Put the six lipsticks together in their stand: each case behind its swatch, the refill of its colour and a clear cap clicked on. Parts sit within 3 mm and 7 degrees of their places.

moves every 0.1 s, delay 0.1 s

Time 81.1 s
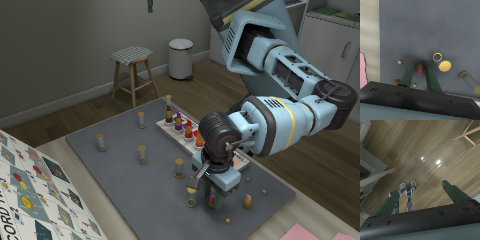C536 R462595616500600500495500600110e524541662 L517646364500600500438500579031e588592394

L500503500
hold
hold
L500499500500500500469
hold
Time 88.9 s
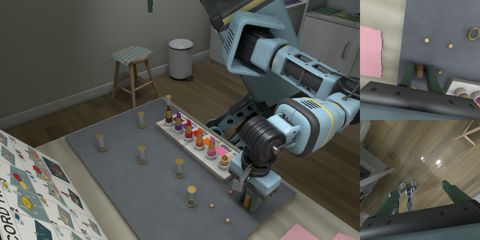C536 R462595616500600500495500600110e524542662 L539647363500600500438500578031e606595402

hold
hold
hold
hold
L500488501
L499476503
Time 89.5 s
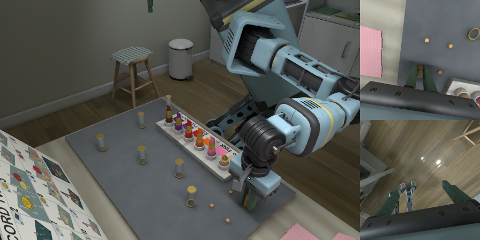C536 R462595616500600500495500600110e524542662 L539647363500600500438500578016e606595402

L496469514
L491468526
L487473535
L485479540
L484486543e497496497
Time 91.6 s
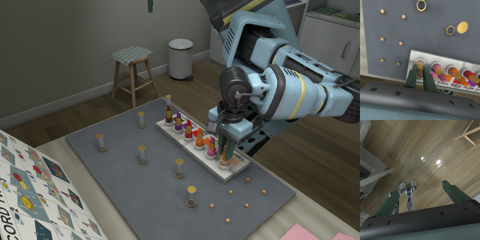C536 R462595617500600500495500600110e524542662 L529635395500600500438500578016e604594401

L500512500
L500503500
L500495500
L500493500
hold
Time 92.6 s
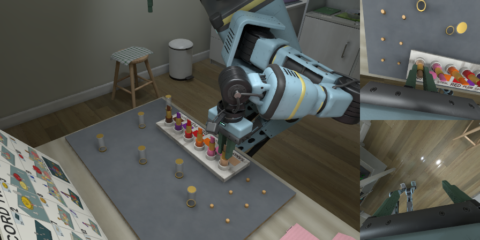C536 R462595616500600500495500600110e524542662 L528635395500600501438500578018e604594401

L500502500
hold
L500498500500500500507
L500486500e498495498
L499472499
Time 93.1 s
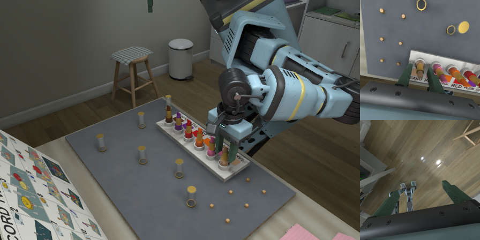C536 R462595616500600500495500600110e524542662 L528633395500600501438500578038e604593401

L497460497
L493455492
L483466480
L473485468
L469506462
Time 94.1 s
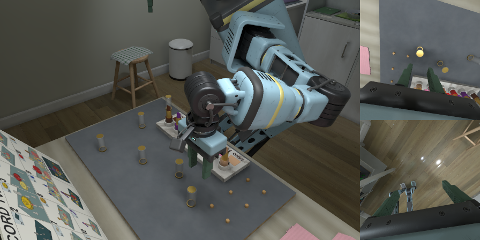C536 R462595616500600500495500600110e524542662 L506629369500600501438499578038e578588391

L491513489
hold
L500501500499500500500
hold
L500503500
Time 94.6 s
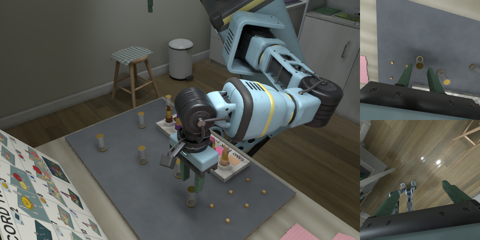C536 R462595616500600500495500600110e524542662 L504632366500600500438500579038e576588390

L501513500
L501523500
Re500500500 L501525499e502508501
L500521499
L499513500
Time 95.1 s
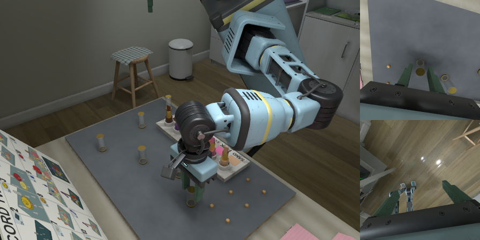C536 R462595616500600500495500600110e524542662 L504641366500600501438500578038e577590390

L500507500
hold
L500501500
L500500500500500500462
hold
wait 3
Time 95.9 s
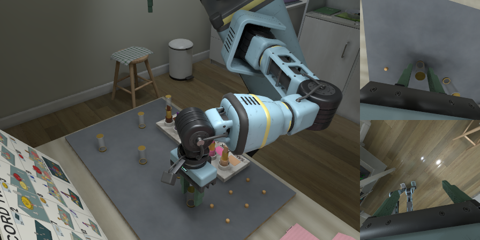C536 R462595616500600500495500600110e524542662 L504644366500600501438500579038e577590390

hold
hold
hold
hold
hold
L500489500
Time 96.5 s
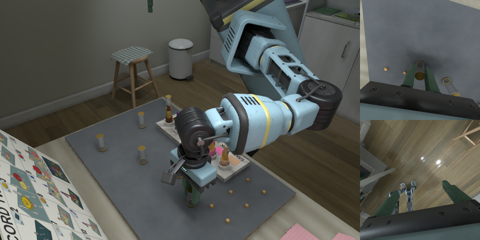C536 R462595616500600500495500600110e524542662 L504644366500600501438500579023e577590390

L501476502
L508468509
L515466518
L520467524
L523471528
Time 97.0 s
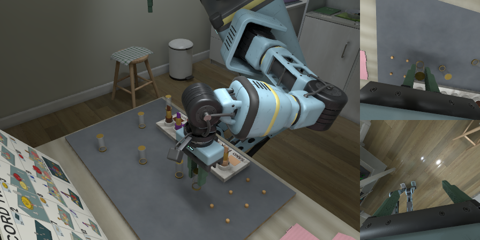C536 R462595616500600500495500600110e524542662 L510628372500600500438500578023e582592392

L525475530e520503506
L526478532501500500500e524500508
L527481533e525498509
L527485533e526495510
L523493529e524494510
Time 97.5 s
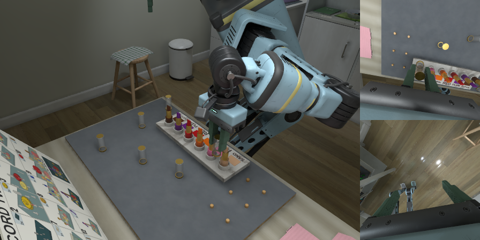C536 R462595616500600500495500600110e524541662 L524617389499600500438500578023e595592396

L518498522e518497508
L510501512e510500504
L503501504e503501501
Le500500500
hold
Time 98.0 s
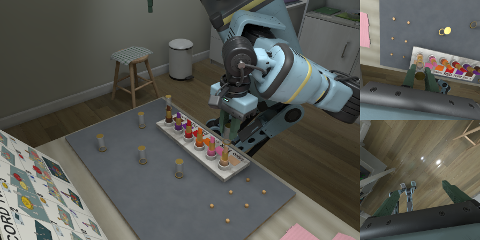C536 R462595616501600500495500600110e524541662 L528616395500600500438500578023e600592399

L500501500
L500507500
L500514500
L500522500
L500527500
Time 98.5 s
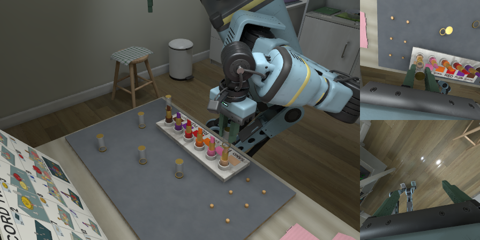C536 R462595616500600500495500600110e524541662 L528620395500600500438500578023e600592399

L500526500
L500522500
L501517500
L500513500e505498502
L500513500
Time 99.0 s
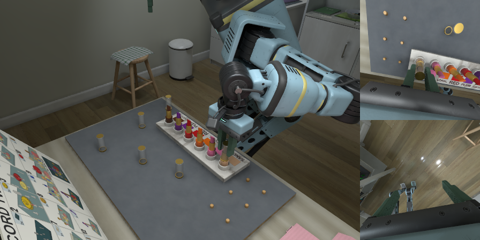C536 R462595617500600500495500600110e524541662 L529631395500600500438500578023e604593401

L500516500
L500517500
L500515500
L500503500
L500493500
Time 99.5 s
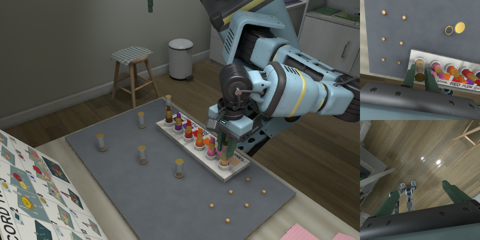C536 R462595617501600500495500600110e524542662 L528633395500600500438500579023e604593401

L500491500
hold
hold
hold
L500506500
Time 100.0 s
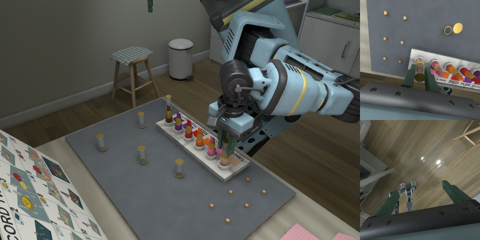C536 R462595616500600500495500600110e524542662 L529630395500600500438500578023e603593401

L500510500500500500515
L500508500
hold
hold
L500498500
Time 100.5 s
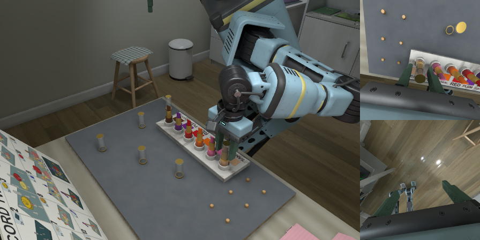C536 R462595616500600500495500600110e524542662 L528633395500600500438500578038e604593401

L500488500
L500475500
L498464500
L492460499
L477472497e471490484
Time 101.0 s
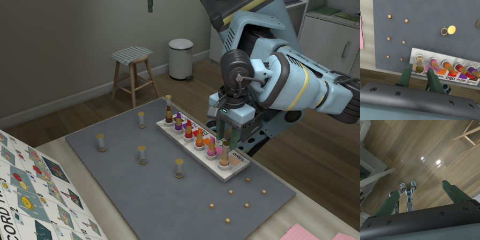C536 R462595616500600500495500600110e524542662 L528622395500600500438500578038e602593400

L462489494e462487483
L455506493e462489484
L456517493
L459525494
L463529494499500500500
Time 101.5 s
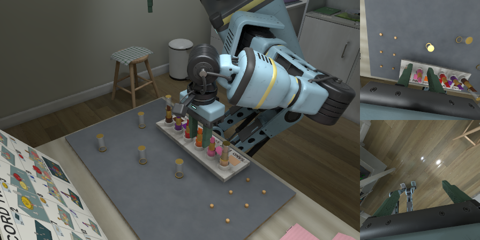C536 R462595616501600500495500600110e524541662 L508621392500600501438499578038e583588392

L472528495
L481524497
L491514499
hold
hold
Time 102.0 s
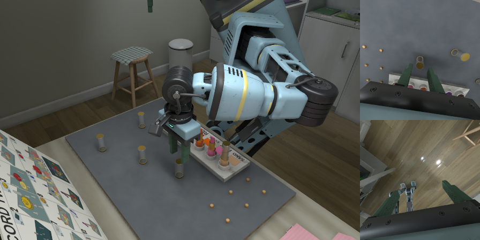C536 R462595616500600500495500600110e524541662 L497632391501600501438500578038e573587390

L500500499
L500502499
Re501500500 L500513499e501507500
L500524500
L500525500
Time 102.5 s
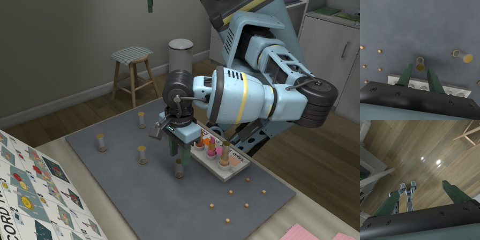C536 R462595616501600500495500600110e524541662 L497636390500600500438500578038e573588390

L500520500
L500513500
L500507500
hold
hold
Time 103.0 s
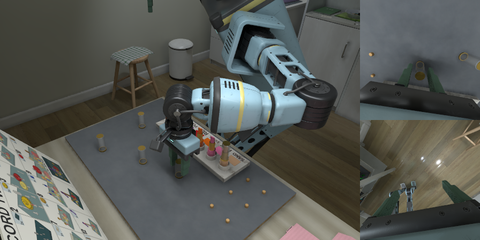C536 R462595616500600500495500600110e524541662 L497644390500600501438500578038e574589390

L500500500500500500462
hold
hold
hold
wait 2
L500488500
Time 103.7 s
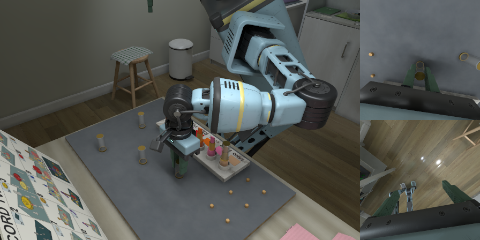C536 R462595616500600500495500600110e524541662 L497644390500600501438500578023e574589390

L502475501
L509465506
L518461511
L525462516
L529467519
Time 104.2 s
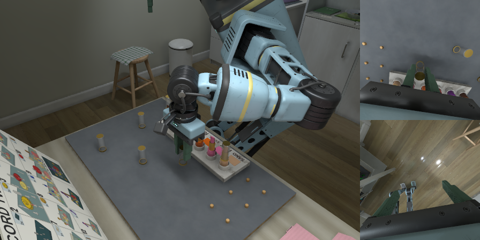C536 R462595616501600500495500600110e524541662 L501630393500600500438500579023e576590390

L533472521e521503505
L534476522e524500506
L531486519e524499507
L524495515
L513499509501500500500
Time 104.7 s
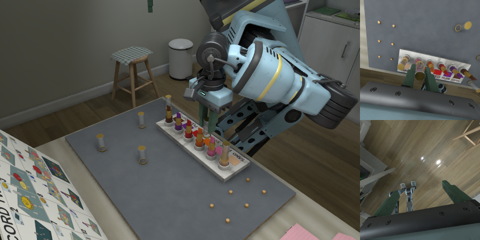C536 R462595616500600500495500600110e524542662 L519616404500600500438500578023e590592394

L504500503
hold
hold
L500507500
L499514500
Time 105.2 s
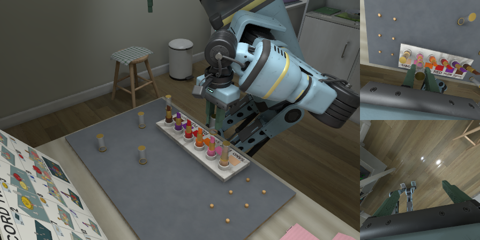C536 R462595616500600500495500600110e524542662 L521616405500600500438500578023e591592395

L499522500
L500527499
L500527500
L500522500
L500517500
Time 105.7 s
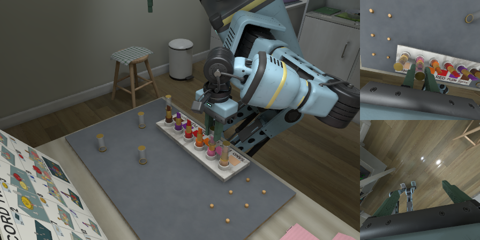C536 R462595616500600500495500600110e524542662 L520628405500600500438500578023e594593396

L500513500
L500512500
L500516500
hold
L500514500
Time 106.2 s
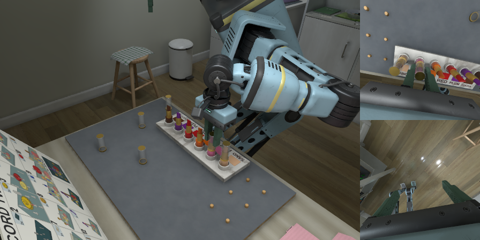C536 R462595617500600500495500600110e524542662 L520632405499600500438500578023e595594397

L500503499e501496500
L500494499
L500492500
hold
hold
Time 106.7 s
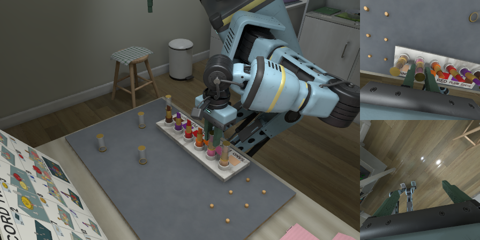C536 R462595616501600500495500600110e524542662 L520631405500600501438500578023e595593397

hold
L500505500
L500509500500500500515
L501507500
hold
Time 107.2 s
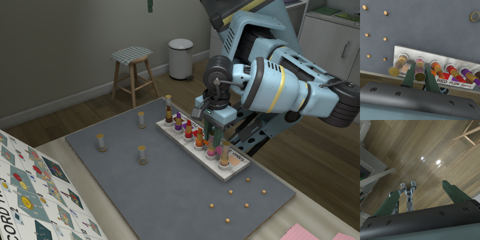C536 R462595616500600500495500600110e524542662 L520632405500600500438500578031e596593397

hold
L499498500
L499487500
L499473500
L496461500
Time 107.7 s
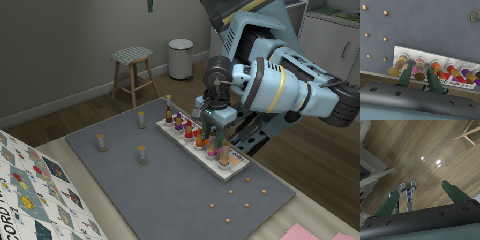C536 R462595616500600500495500600110e524542662 L520629405500600500438500579038e594593396

L489458500
L472472500
L455491499
L447505498
L446511498
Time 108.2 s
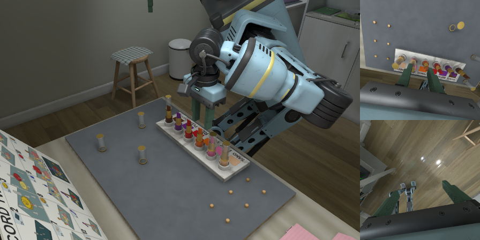C536 R462595616500600500495500600110e524541662 L509616405500600501438499578038e579590391

L448515499
L449519499
L450523498
L453526498499500500500
L463525499
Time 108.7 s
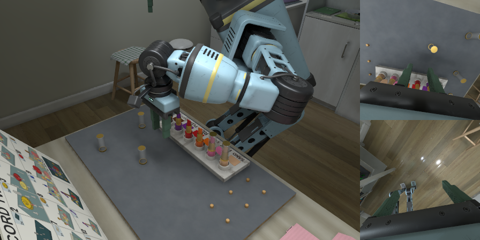C536 R462595616500600500495500600110e524541662 L482624405500600501438499579038e555584389

L474522499499500501500
L487513499
L496505499
hold
hold
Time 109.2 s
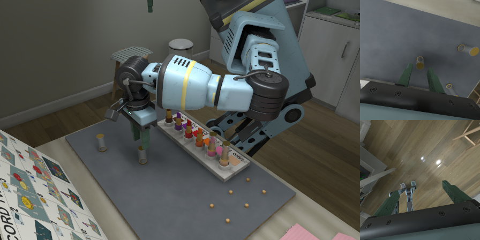C536 R462595616500600500495500600110e524541662 L470633405500600500438500578038e545584390

L500512500
L500524500
L500526500
L500520500e500499499
L500512500e500498499
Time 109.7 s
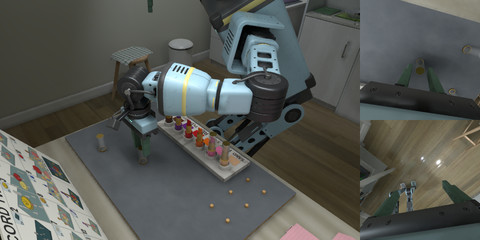C536 R462595616501600500495500600110e524541662 L470641405500600500438500578038e545585390

L500507500e500499499
hold
hold
hold
L500500500500500500462
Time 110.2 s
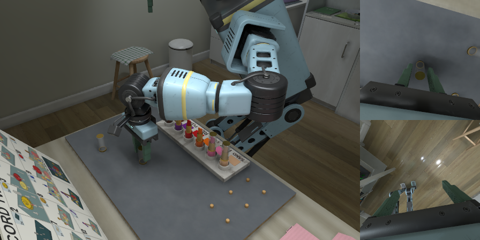C536 R462595616501600500495500600110e524541662 L470644405500600500438500578038e545584390

hold
hold
hold
hold
hold
L501487500
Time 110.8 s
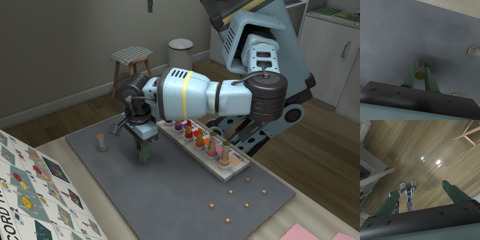C536 R462595616500600500495500600110e524541662 L470644405500600500438500578023e545584390

L503474500
L515466504
L528465508
L538467510
L542472511
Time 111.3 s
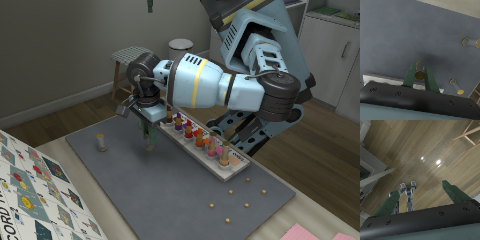C536 R462595616501600500495500600110e524541662 L478629406499600500438500578023e551583389

L544476512
L545478513501500499500
L547482513
L547486513e532513504
L540493511e531511504
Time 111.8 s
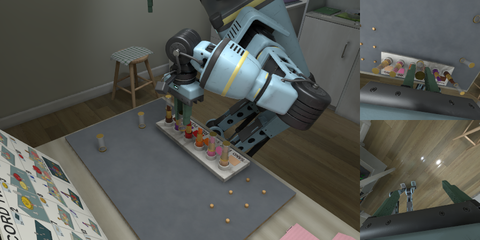C536 R462595616501600500495500600110e524541662 L502618413499600500438500578023e569589389

L531499508e524510505
L517501504
L505500502
hold
hold
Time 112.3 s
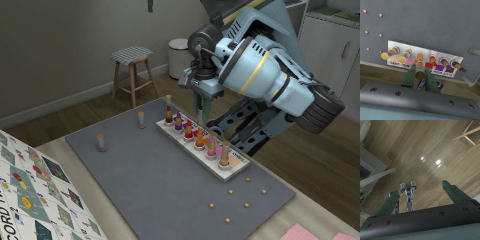C536 R462595616500600500495500600110e524541662 L513617415500600500438500578023e578593391

L500506500
L500514499
L500523499
L500528500
L500526500
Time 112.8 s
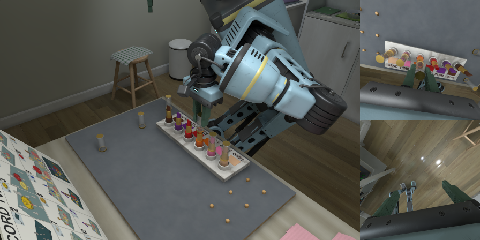C536 R462595616501600500495500600110e524541662 L513625415500600500438500578023e582595392

L500521500
L500516500
L500513500
L500512500
L500516500
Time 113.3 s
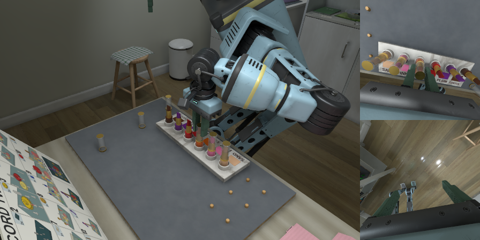C536 R462595617500600500495500600110e524541662 L513632415500600500438500578023e584596393

L500516499
L500511500
L501500500
L501491500
L500489500
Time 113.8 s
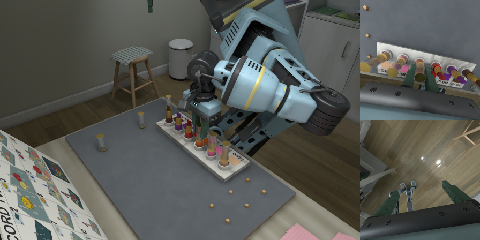C536 R462595616501600500495500600110e524541662 L513633415500600500438500578023e584596393

hold
L500498500
hold
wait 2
L500506500
L500512500500500500515
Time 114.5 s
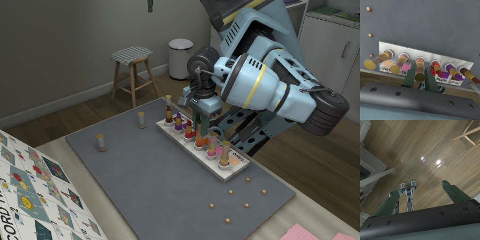C536 R462595616500600500495500600110e524541662 L513630415500600500438500578023e583596392

L500510500
hold
hold
L500498500
L500486500e499495498
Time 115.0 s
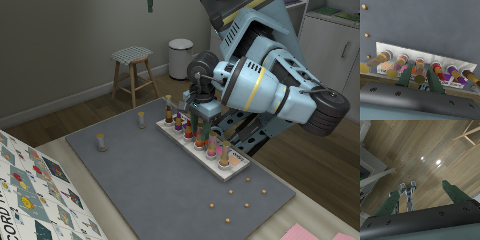C536 R462595616500600500495500600110e524541662 L512634415500600500438500578038e584597393

L500472500
L496459501
L489452501
L473463501
L457479501
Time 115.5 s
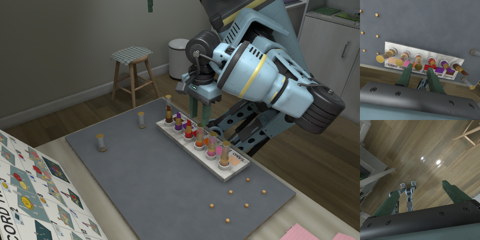C536 R462595616500600500495500600110e524542662 L511618415500600500438500578038e577593391

L447495501
L445505501
L445512501
L446516501
L447519501499500501500
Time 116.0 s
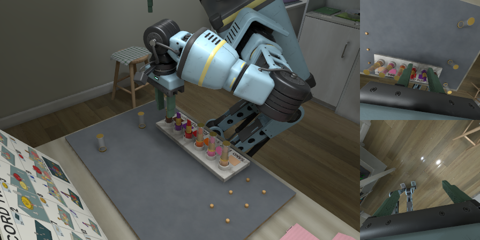C536 R462595616500600500495500600110e524542662 L481616417501600501438500578038e548580390

L447520501
L447521501
L448521500e455497515
L448521500e457501517
L449521501e458502520
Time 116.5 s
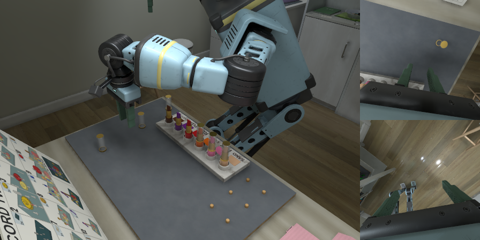C536 R462595616500600500495500600110e524542662 L456625418501600501438500578038e530577395

L457517501e463501520
L468513500e472504516
L482507499e485502510
hold
hold
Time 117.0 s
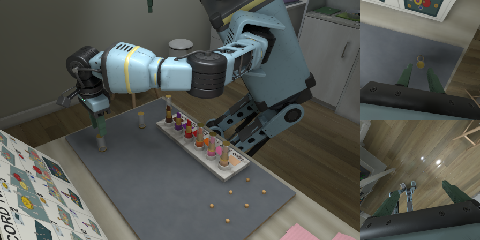C536 R462595616501600500495500600110e524541662 L436633418501600501438500578038e512578405

hold
L500512500
L500524501
L500527500
L500520500
